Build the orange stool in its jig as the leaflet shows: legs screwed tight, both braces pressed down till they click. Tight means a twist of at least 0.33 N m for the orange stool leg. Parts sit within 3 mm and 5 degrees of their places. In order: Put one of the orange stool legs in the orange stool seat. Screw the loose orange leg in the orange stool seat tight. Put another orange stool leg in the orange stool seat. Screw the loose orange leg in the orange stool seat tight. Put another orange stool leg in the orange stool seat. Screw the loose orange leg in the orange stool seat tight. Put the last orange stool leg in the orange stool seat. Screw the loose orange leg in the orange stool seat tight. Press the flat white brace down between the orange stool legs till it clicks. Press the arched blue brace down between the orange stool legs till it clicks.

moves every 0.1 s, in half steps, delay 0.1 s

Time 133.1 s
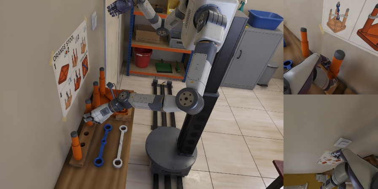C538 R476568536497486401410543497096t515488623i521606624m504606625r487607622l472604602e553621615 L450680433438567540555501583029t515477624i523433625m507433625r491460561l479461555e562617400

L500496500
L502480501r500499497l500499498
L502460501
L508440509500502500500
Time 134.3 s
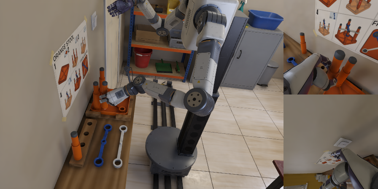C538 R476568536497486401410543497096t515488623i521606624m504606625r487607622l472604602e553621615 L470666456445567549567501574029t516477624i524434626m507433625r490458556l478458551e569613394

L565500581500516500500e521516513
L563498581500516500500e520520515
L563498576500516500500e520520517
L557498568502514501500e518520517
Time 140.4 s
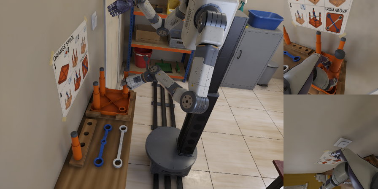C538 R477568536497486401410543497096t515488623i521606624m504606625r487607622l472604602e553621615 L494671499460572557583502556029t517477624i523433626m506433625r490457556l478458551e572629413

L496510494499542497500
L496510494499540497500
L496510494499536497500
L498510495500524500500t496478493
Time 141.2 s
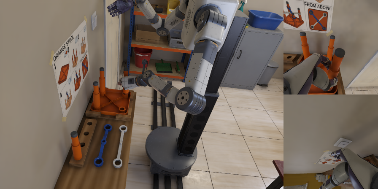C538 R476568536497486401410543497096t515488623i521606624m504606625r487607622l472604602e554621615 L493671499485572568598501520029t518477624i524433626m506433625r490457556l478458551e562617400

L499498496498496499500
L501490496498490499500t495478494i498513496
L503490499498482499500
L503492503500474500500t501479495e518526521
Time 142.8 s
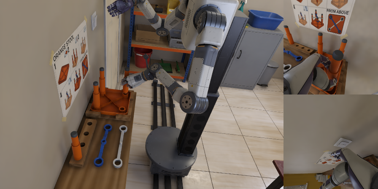C538 R476568536497486401410543497096t515488623i521606624m504606625r487607622l472604602e553621615 L494669498459573555581501559029t515477624i524434625m506433625r490457556l478458551e572630413

L499500502501500498500
L497500501501500496500
L497502501502500494500e488496498
L499504502503500492500
L499508502
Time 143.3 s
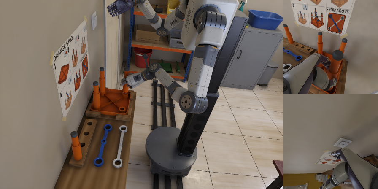C538 R476568536497486401410543497096t515488623i521606624m504606625r487607622l472604602e553621615 L494669499460573556581499559029t515477624i524434625m506433625r490457556l478458551e571630413

L500512500
L500514500
L500512500500502500500
L501510498500516500500
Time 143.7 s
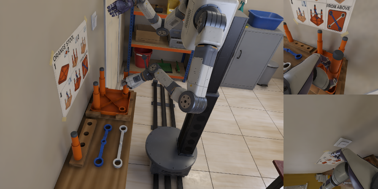C538 R476568536497486401410543497096t515488623i521606624m504606625r487607622l472604602e553621615 L494671499462573556580496559029t516477624i524434625m506433625r490457556l478458551e571630413

L499510497501532498500
L497510497499540497500
L497508497499540497500e463456454
L498508499500540500500e460456457
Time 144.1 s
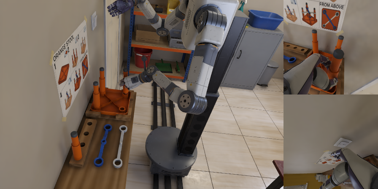C538 R476568536497486401410543497096t515488623i521606624m504606625r487607622l472604602e553621615 L493671499472573562590496544029t518477624i524433625m506433625r490457556l478458551e567625407

L498508499500538500500e464460464
L498506499501526498500
hold
L501504498
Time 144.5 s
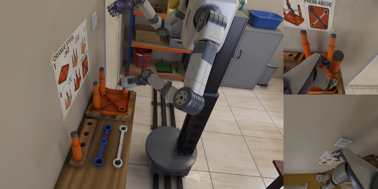C538 R476568536497486401410543497096t515488623i521606624m504606625r487607622l472604602e553621615 L493672499488573567598497521029t517478624i524434625m506433625r490457556l478458551e560617400

L501504498498502499500
hold
Lt500477494i498511498
L501504498501500498500
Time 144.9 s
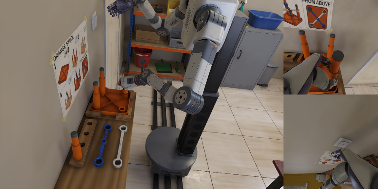C538 R476568536497486401410543497096t515488623i521606624m504606625r487607622l472604602e553621615 L493672499489573567598497520029t516478624i524434625m506433625r490457556l478458551e560617400

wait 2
Lt501488498i499505499m500505499
L501504498t501500500i500500499m500501500
L503504499498498499500t500502500i500498500m500498500
L503502499498496499500t500504500i500496500m500496500
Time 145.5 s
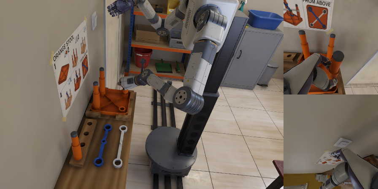C538 R476568536497486401410543497096t515488623i521606624m504606625r487607622l472604602e553621615 L493672499489573568598496520030t516479625i524434626m507433625r490457556l478458551e560617400

L502496501492496497500t499506500i500490500m500491500r500501502l500501501
L499488502487496495500t499504500i500489500r500500504l501503503
L498480506477494492500t500501500i500494500r500501504l500501504
L500476506472490490500t500499500i500499500m500499500r500502506l500501503
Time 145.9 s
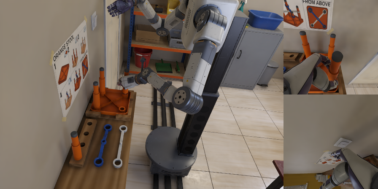C538 R476568536497486401410543497096t515488623i521606624m504606625r487607622l472604602e553621615 L493671499488576564597496523045t515484625i524424626m507425625r490458558l478459552e559617401

L500472506468490489500r500502505l500501506
L502472507463490490500t500499500i500501500r500501504e452512543
L501472509461490489500e446514553
L499470508461488489500r500500502
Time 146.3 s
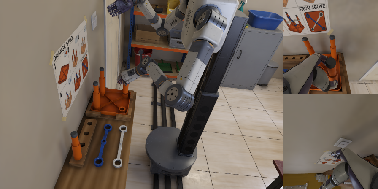C538 R476568536497486401410543497096t515488623i521606624m504606625r487607622l472604602e553621615 L494666499490589544595495530045t515483625i524423626m507424625r490460564l478461558e551619407

L499472508462488487500
L499472508464490488500
L497474508466490488500
L498480506471490492500
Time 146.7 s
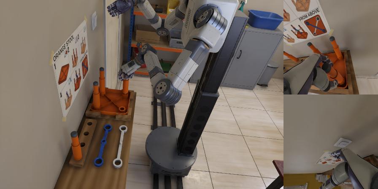C538 R476568536497486401410543497096t515488623i521606624m504606625r487607622l472604602e553621615 L494661500496598519592497539044t515483625i524423626m507424625r490460566l478461559e541622420

L499484504477494494500
L501490503483496494500
L499494502
hold
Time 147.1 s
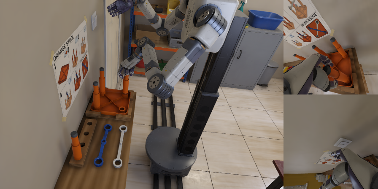C538 R476568536497486401410543497096t515488623i521606624m504606625r487607622l472604602e553621615 L494658500499600503590499544044t515483625i524423626m507424625r490460566l478461559e535623430

hold
hold
Lt500488500i500512500m500512500
hold
Lt500488500i500512500m500512500
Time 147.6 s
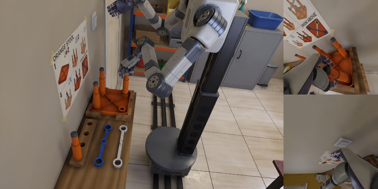C538 R476568536497486401410543497096t515488623i521606624m504606625r487607622l472604602e553621615 L494657500501600501590499544039t515481625i524426626m507426625r490460566l478461559e534623431

L500500500500502500500t500492498i499505499m499504499r500500499
Lt501483494i499508497m499507496r500500497l501499498
Lt502478492i498510496m499509495l501499497
L500498500499502502500t502480494r500500497
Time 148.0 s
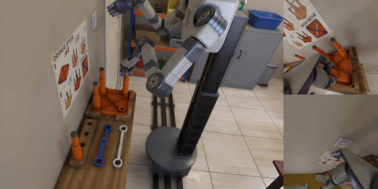C538 R476568536497486401410543497096t515488623i521606624m504606625r487607622l472604602e553621615 L494657500501600501590499544020t515471624i524436625m506436625r490460565l478461559e534623430

Lt502478493i498511497m500509497r500500497l501500498
L500498500500502500500t502478492r500500497l500500498
L500498500500508500500t501482494i499509497m500507497r500500497l500500498
L498500499500546500500t501484495m500507497r500500497l500500498e490470450
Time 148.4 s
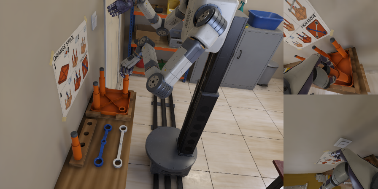C538 R476568536497486401410543497096t515488623i521606624m504606625r487607622l472604602e553621615 L494657500500600500591500542019t515470624i524436625m506436625r490460561l479460556e534623430

L498500499500588500500t501486495i499508497m500506497l500499498
L499500496500614500500r500499497l500499498
L501500496502618501500t500483495i498509498m500507498l500499498e498416394
L501500498503618499500t500481494i498510497m500508497
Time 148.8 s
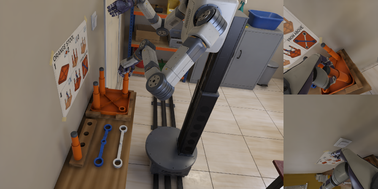C538 R476568536497486401410543497096t515488623i521606624m504606625r487607622l472604602e553621615 L494657500500600500600500503019t516470624i524436625m506436624r491460559l479460553e533614416

L500500500501616498500t500478493i498511497m500509497r499499499l500499499
L500500500503606499500t500480493
L502500501503596499500r499499499e463418477
L500500500503588499500t500482494i499510497m500508497r500498499e451416496
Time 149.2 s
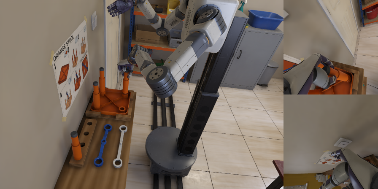C538 R476568536497486401410543497096t515488623i521606624m504606625r487607622l472604602e553621615 L494658500500600499563499422019t516470624i523436625m506436625r490458556l478458551e529597402

L498500499503582499500
L498500499503576499500t500483495r500499500
L498500499502576501500t500484495i498509497m500507497
L498500499500584500500
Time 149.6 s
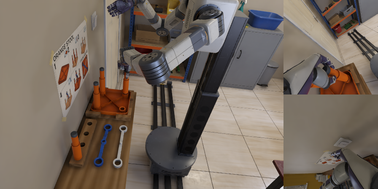C538 R476568536497486401410543497096t515488623i521606624m504606625r487607622l472604602e553621615 L494658500500600500510500400019t516470624i524436625m506436625r490457556l478458551e520583403

L499500502501588498500
L499500504501598498500
L501500504501608498500
L501500503501616498500e449502593
